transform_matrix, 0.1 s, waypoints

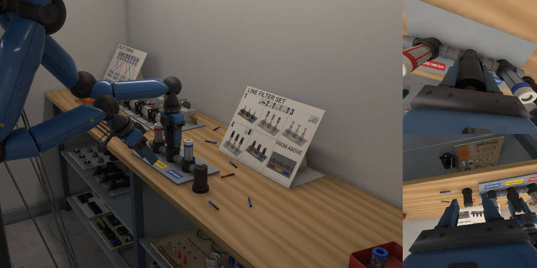R 353 -219 166, 57 0 -82, 0 100 0, 53. L 582 1 92, 0 0 -100, 11 -99 0, 47. Base. Camera -237 -1327 711, 55 76 -35, 81 -58 0
right matrix: -0.820 -0.002 0.572 0.353 -0.002 1.000 0.000 -0.219 -0.572 -0.002 -0.820 0.166; gripper: 0.053
left matrix: 0.994 0.111 0.002 0.582 0.111 -0.994 0.003 0.001 0.002 -0.003 -1.000 0.092; gripper: 0.047
base: 0.000 0.000 0.000

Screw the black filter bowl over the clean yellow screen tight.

right matrix: -0.829 -0.001 0.559 0.354 -0.001 1.000 -0.001 -0.219 -0.559 -0.001 -0.829 0.166
left matrix: 0.983 -0.184 0.002 0.581 -0.184 -0.983 0.002 0.000 0.002 -0.003 -1.000 0.092; gripper: 0.060
base: 0.000 -0.001 0.000
